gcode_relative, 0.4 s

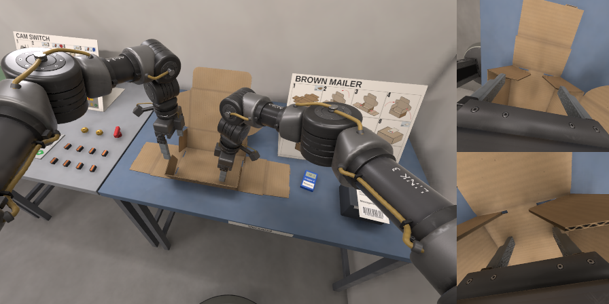R 583 27 836, 3 14 -99, -98 18 0, 78. L 616 200 927, -8 2 -100, 98 -18 -8, 107. Base. Head 2 50. Camera 120 1 1470, 65 2 -76, 3 -100 0

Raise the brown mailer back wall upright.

T1 G91 G1 X0.0 Y0.0 Z0.0 A0.0 B0.0 C0.0 S78.2
T2 G91 G1 X6.8 Y-1.5 Z-8.6 A-0.7 B-3.4 C0.0 S66.3
